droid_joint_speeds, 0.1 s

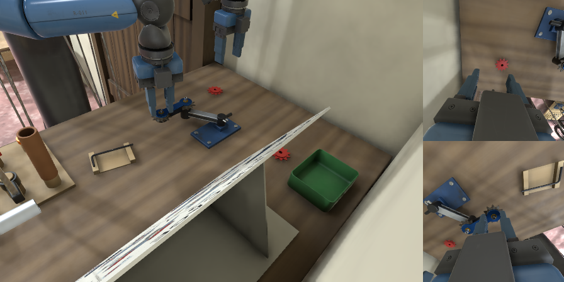R joints -48 11 87 0 -99 66, 368 98 900, 0 0 -100, -33 -95 0, 30. L joints 33 -10 118 0 -108 -33, 319 371 936, 0 0 -100, 0 -100 0, 62. Torso joints 798. Base. Camera 808 -184 1276, -51 53 -68, 68 73 6

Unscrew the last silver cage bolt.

[0.01, 0.01, -0.02, 0.01, 0.00, 2.22, 0.68, 0.00, 0.00, 0.00, 0.00, 0.00, 0.00, 0.34, 0.000, 0.000, 0.000, 0.00]
